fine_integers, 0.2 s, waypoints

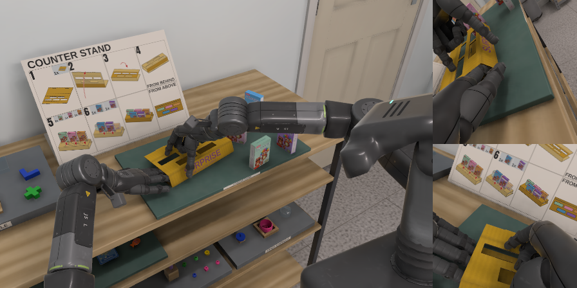R 638 164 56, -2 37 -93, 97 24 8, 62, tips 15 -9 124, 16 93 127, 7 43 74, -10 40 65, -21 39 59. L 584 281 -14, 5 -11 -99, -39 91 -12, 31, tips 55 -104 75, 27 -144 95, 2 -156 99, -18 -144 98, -39 -121 88. Base. Camera -111 377 697, 73 -32 -60, -40 -92 0
63782,16422,5608,-17458,-22750,-4231,6203,1502,-891,12397,1603,9300,12727,661,4325,7399,-979,4005,6522,-2143,3905,5883,58406,28088,-1353,-6316,30428,-1824,3122,5532,-10355,7469,2665,-14397,9518,227,-15558,9917,-1827,-14434,9798,-3949,-12062,8819,0,0,0

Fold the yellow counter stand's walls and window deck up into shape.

64205,16429,5085,-17476,-22504,-4239,7182,1488,-879,12383,1403,11800,11727,662,4349,7323,-991,4075,6557,-2110,3907,5899,58098,28175,-2044,-6098,30702,-934,1628,5532,-10353,7470,2665,-14097,9918,819,-13614,11651,-1771,-13467,10743,-4010,-12295,8505,1,4,1
